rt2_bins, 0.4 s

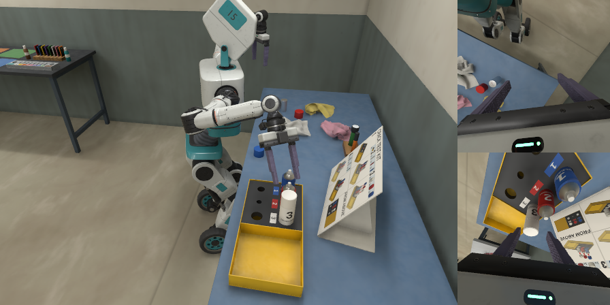R 193 -737 207, 12 -56 -82, 98 21 0, 70. L 314 343 258, 0 0 -100, -31 95 0, 128. Base. Camera -90 -1537 888, 9 82 -57, 99 -12 -1

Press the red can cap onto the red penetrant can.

0 134 174 131 128 128 157 116 128 128 128 128 128 128 0 128 128 128
